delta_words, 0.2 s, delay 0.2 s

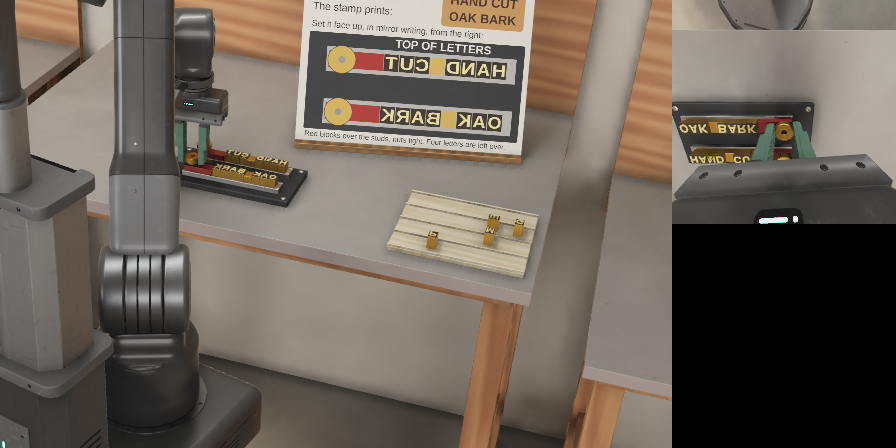R -180 902 1697, 0 100 0, -98 0 18, 25. Camera 1800, 4 52 86, 100 -7 0

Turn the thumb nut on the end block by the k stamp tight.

R right 0 cw 35 close 8
